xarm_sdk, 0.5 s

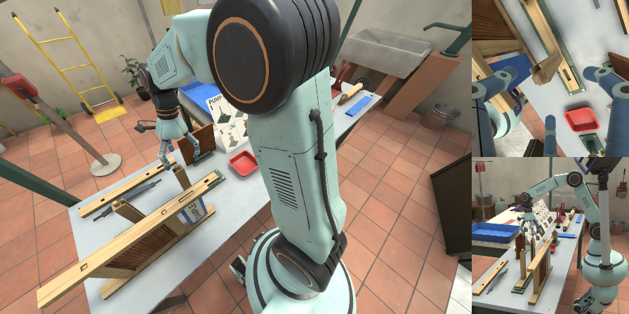R 426 84 1079, -17 18 -97, 48 -85 -24, 100, tips 0 -58 147, 50 29 147, -50 29 147. Base. Head -41 52. Camera 30 161 1520, 47 -40 -79, -65 -76 0
arm.set_servo_cartesian([426.1, 84.4, 1078.6, -166.2, 3.3, 30.1])
arm.set_gripper_position(597)
arm.move_thumb(0.0, -58.3, 146.9)
arm.move_index(50.0, 28.7, 146.6)
arm.move_middle(-49.9, 28.9, 146.9)
base.move(0.0, 0.0, 0.0)
head.move(-40.9, 51.9)

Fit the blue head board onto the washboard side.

arm.set_servo_cartesian([403.7, -43.2, 1098.5, -155.3, -1.7, 8.8])
arm.set_gripper_position(634)
arm.move_thumb(0.0, -60.9, 146.7)
arm.move_index(53.5, 30.4, 146.2)
arm.move_middle(-53.5, 30.9, 146.4)
base.move(-0.1, -0.1, 0.0)
